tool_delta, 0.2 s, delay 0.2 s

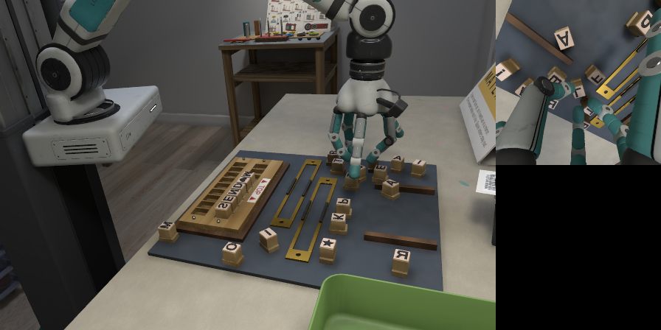R 184 344 691, -6 100 -4, -80 -2 60, 27, tips 0 -21 146, 112 -36 129, 13 18 147, -13 17 147, -113 -36 129. Base. Camera 408, -4 45 89, 100 10 0

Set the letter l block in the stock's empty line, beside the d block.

R506503521500500500501t500500500i500500500m500500499r500500500l500500500 B500500500
